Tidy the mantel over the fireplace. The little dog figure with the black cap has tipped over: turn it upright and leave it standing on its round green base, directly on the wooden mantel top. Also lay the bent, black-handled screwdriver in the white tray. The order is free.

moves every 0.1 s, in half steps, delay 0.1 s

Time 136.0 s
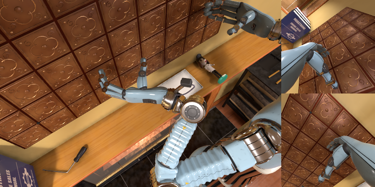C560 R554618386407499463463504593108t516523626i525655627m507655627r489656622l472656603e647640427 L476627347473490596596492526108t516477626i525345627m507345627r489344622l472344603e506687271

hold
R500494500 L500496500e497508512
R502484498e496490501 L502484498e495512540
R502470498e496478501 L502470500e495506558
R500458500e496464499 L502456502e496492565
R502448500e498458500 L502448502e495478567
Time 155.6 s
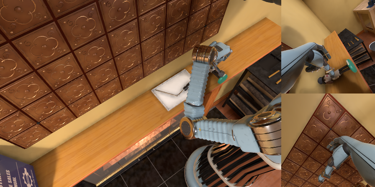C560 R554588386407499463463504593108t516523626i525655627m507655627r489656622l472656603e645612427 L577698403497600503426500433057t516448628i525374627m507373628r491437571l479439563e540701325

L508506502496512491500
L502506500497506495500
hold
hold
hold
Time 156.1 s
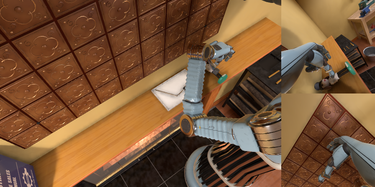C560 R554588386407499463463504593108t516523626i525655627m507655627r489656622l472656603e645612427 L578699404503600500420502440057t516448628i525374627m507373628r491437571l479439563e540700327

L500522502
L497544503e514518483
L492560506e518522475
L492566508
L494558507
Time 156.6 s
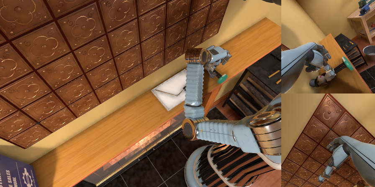C560 R554588386407499463463504593108t516523626i525655627m507655627r489656622l472656603e645612427 L577709405503600500420502439057t516448628i525374627m507373628r491437571l479439563e542703324

L497544505
L497532505
L497522503
L500510502
hold
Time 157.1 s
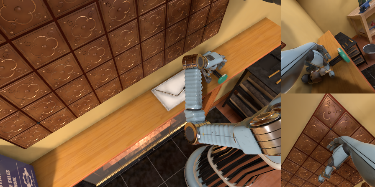C560 R554588386407499463463504593108t516523626i525655627m507655627r489656622l472656603e645612427 L576719406503600500421502439057t516448628i525374627m507373628r491437571l479439563e544705320

hold
hold
hold
Lt500495500i500505500m500505500
hold
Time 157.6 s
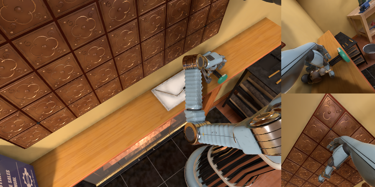C560 R554588386407499463463504593108t516523626i525655627m507655627r489656622l472656603e645612427 L576719406503600500421502439057t516448628i525374627m507374628r491437571l479439563e544705320

Lt500495500i500505500m500505500
Lt500496499i500505500m500505499
Lt500496499i500505500m500505499
Lt500496499i500505500m500505500
Lt500495499i500505500m500505500
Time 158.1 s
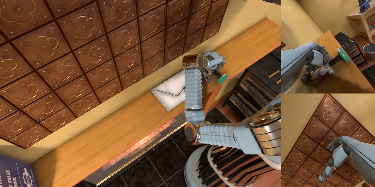C560 R554588386407499463463504593108t516523626i525655627m507655627r489656622l472656603e645612427 L576719406503600500421502439039t516439627i525383627m507382627r491437571l479439563e544705320

Lt500495499i500505500m500505500
Lt500495499i500505500m500505500
Lt500495502i500505500m500505500
Lt500495500i500505500m499500500
Lt500499501i500505500
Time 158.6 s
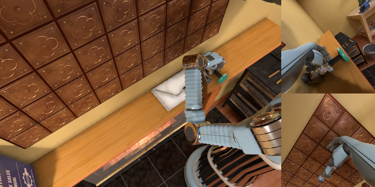C560 R554588386407499463463504593108t516523626i525655627m507655627r489656622l472656603e645612427 L576719406503600500421502439024t516431628i525391627m507389627r491437571l479439563e544705320

Lt500497499i500501500m500502500l501500500
Lt500490498i499505499m500507499r500500497l501500497
Lt501483496i499508498m500511498r500501496
Lt501482495i499510497m500511497l501500496
Li499511498r500500496l501500496
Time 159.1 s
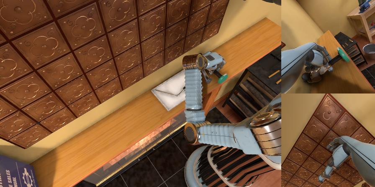C560 R554588386407499463463504593108t516523626i525655627m507655627r489656622l472656603e645612427 L576719406503600500421502439020t516428627i526392627m507389627r491437568l480439560e544705320

Lm499512497r500500496
Lr500500496l500500497
Lr499500496l500500497
hold
L503490495504500501500r499500496l500500497
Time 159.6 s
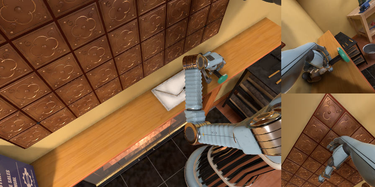C560 R554588386407499463463504593108t516523626i525655627m507655627r489656622l472656603e645612427 L576719406503600501421502439019t516428628i526393627m507390627r491438563l479439555e544705320

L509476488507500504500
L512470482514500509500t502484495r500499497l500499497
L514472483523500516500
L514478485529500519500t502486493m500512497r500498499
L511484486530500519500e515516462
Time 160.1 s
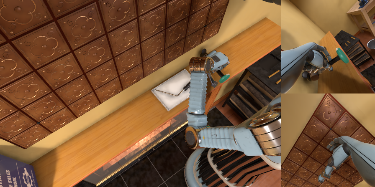C560 R554588386407499462462504593108t516523626i525655627m507655627r489656622l472656603e645612427 L579713404493599515420504440017t516426627i526395627m506390627r491437558l478438551e544707316

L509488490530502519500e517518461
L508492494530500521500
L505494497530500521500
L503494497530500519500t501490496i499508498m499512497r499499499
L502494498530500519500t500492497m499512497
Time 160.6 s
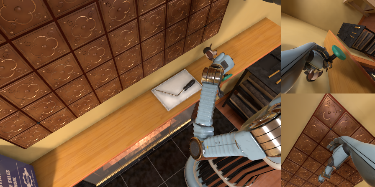C560 R554588386407499462462504593108t516523626i525655627m507655627r489656622l472656603e645612427 L579710403475587541420505441002t518418623i525401626m507395627r491436558l478438551e548711306

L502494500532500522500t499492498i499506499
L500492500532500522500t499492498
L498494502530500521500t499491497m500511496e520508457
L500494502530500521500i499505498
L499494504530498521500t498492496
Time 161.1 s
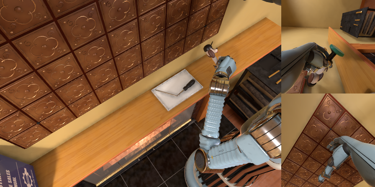C560 R554588386407499462462504593108t516523626i525655627m507655627r489656622l472656603e645612427 L579708405459565564419505442000t519416624i524404626m506398627r490435557l478438551e553713294

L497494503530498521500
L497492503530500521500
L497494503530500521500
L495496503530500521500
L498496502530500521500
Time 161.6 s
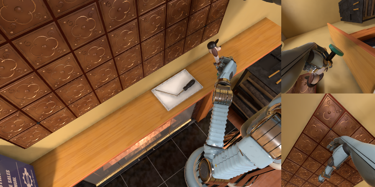C560 R554588386407499463463504593108t516523626i525655627m507655627r489656622l472656603e645612427 L577705407447535578418505442000t519416624i524404626m506398627r490435557l478438551e555713284

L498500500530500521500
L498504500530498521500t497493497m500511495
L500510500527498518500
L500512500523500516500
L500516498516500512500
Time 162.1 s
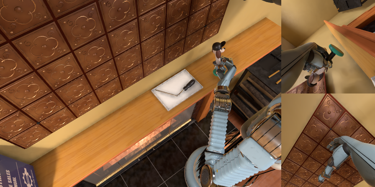C560 R554588386407499463463504593108t516523626i525655627m507655627r489656622l472656603e645612427 L576704407443503582418505443000t518416624i524405626m507398627r490435557l478438551e555712277

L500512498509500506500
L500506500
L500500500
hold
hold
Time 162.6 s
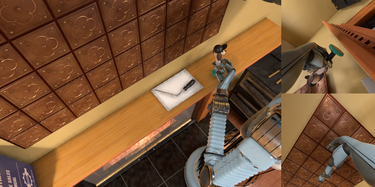C560 R554588386407499463463504593108t516523626i525655627m507655627r489656622l472656603e645612427 L576706407443495582418505443000t518416624i524405626m507398627r490435557l478438551e555711276

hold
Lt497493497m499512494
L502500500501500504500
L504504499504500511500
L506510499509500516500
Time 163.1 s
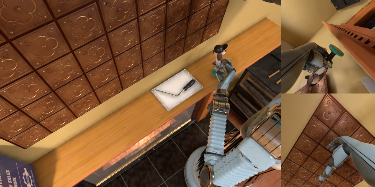C560 R554588386407499463463504593108t516523626i525655627m507655627r489656622l472656603e645612427 L577706407443494582418503443000t518416624i524405626m507398627r490435557l478438551e555711276

L508514500512500521500
L508512500511500523500
L506512499508500520500
L504508499505500513500
Lt496494497i500503499
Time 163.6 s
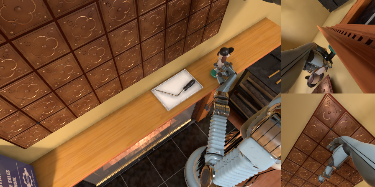C560 R554588386407499463463504593108t516523626i525655627m507655627r489656622l472656603e645612427 L578709407446476581418493443000t518416625i524405626m507398627r490435557l478438551e555712276

hold
hold
hold
hold
hold
